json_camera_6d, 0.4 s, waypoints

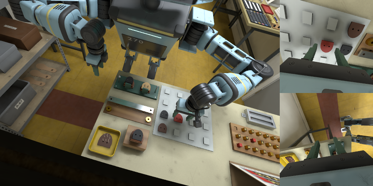R -202 -116 683, -15 52 84, 23 -81 55, 46. L 204 117 686, -13 52 84, -96 -28 2, 59. Base. Camera 650, 15 -53 -84
{"right": {"position": [-0.202, -0.116, 0.683], "rotation": [-0.961, -0.277, 0.001, 0.232, -0.805, 0.546], "gripper": 0.046}, "left": {"position": [0.204, 0.117, 0.686], "rotation": [-0.241, 0.807, -0.539, -0.961, -0.276, 0.017], "gripper": 0.059}, "base": [0.000, 0.000, 0.000]}

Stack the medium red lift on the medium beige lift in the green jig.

{"right": {"position": [-0.201, -0.116, 0.683], "rotation": [-0.961, -0.277, 0.000, 0.232, -0.805, 0.546], "gripper": 0.046}, "left": {"position": [0.199, 0.128, 0.706], "rotation": [-0.224, 0.812, -0.539, -0.965, -0.262, 0.008], "gripper": 0.058}, "base": [0.000, 0.000, 0.000]}
